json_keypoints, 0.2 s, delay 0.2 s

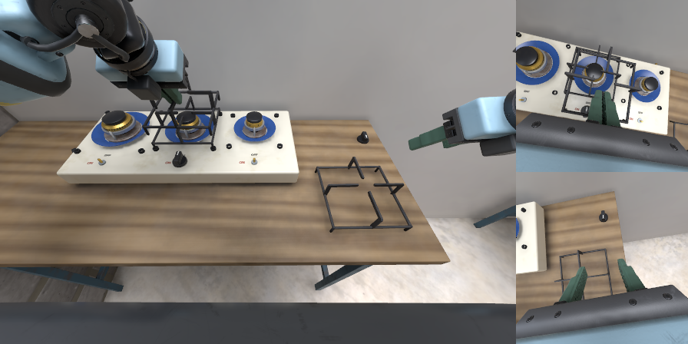R 461 -324 177, 49 3 -87, 8 -100 1, 56. L 554 170 212, 54 1 -84, 0 -100 -1, 3. Base. Head 0 52. Camera 201 0 420, 62 0 -79, 0 -100 0
{"right": {"points": [402.1, -328.0, 281.5, 457.8, -285.9, 176.7, 463.9, -362.0, 177.2]}, "left": {"points": [488.9, 169.4, 312.7, 554.0, 158.3, 211.8, 553.9, 181.6, 211.9]}, "base": [0.0, 0.0, 0.000], "head": [0.002, 0.908]}

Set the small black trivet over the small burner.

{"right": {"points": [401.9, -328.2, 281.6, 457.6, -286.0, 176.8, 463.7, -362.1, 177.2]}, "left": {"points": [516.2, 74.5, 301.1, 582.4, 64.2, 201.0, 582.5, 84.2, 201.1]}, "base": [0.1, 0.1, 0.000], "head": [0.005, 0.908]}
